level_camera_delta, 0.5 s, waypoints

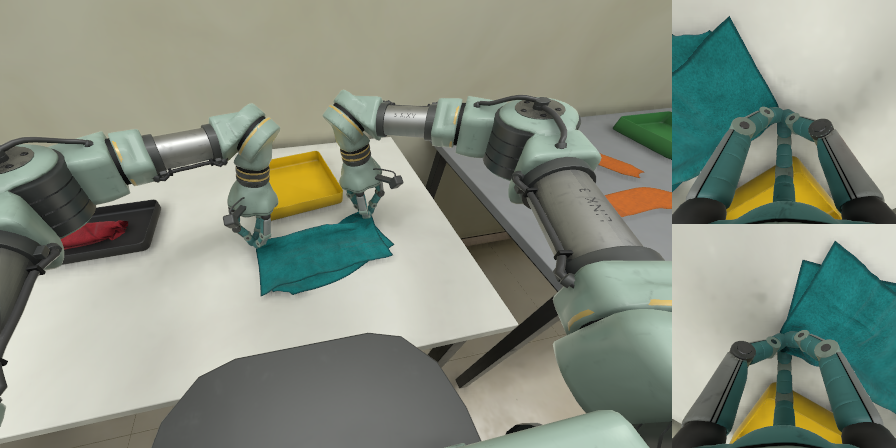R 77 454 478, 23 97 -1, -91 21 -35, 0, tips 0 -4 146, 7 3 146, -9 6 148. L -180 455 386, -17 97 -15, -93 -21 -30, 0, tips 0 3 148, 7 -4 148, -7 -4 149. Base. Head -11 46. Camera 499, 0 72 69, 100 0 0

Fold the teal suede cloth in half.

R518420451499500500529t500523484i473485477m531481474 L517420451499500499538t500474482i468519472m533518472 B499501500
